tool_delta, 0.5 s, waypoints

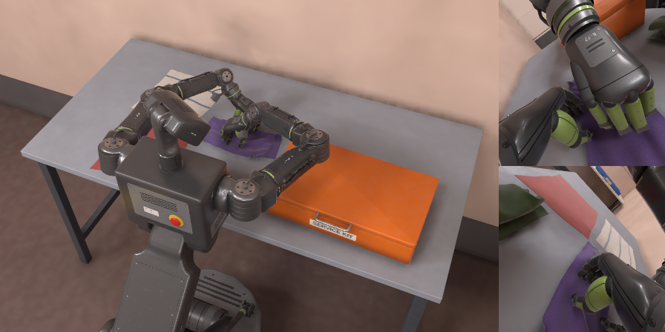R -91 1546 1524, 1 100 5, -92 -1 40, 36, tips 15 22 124, 21 73 125, 4 72 125, -13 73 121, -27 75 110. L -48 1546 1601, -4 99 -14, -91 2 41, 37, tips 15 -21 124, 21 -72 125, 4 -72 125, -13 -72 121, -28 -75 109. Base. Camera 1562, -2 74 67, 100 2 0

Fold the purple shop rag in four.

R500500502500500500489t500506500i500494500m500493500r500493500l500494500 L500501503500500500489t500494500i500507500m500506500r500507500l500507500 B500500500
